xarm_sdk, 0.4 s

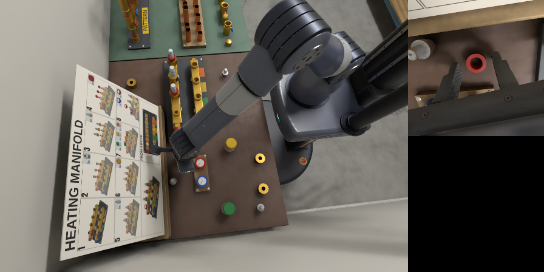R 546 205 22, 13 2 -99, 15 -99 0, 45. Base. Camera 507 369 801, -6 -31 -95, -99 12 3
arm.set_servo_cartesian([546.0, 204.9, 22.2, 179.9, -7.5, 8.6])
arm.set_gripper_position(349)
base.move(0.0, 0.0, 0.0)

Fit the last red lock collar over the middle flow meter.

arm.set_servo_cartesian([545.7, 204.9, 16.5, 179.8, -7.5, 8.2])
arm.set_gripper_position(164)
base.move(-0.2, 0.0, 0.0)
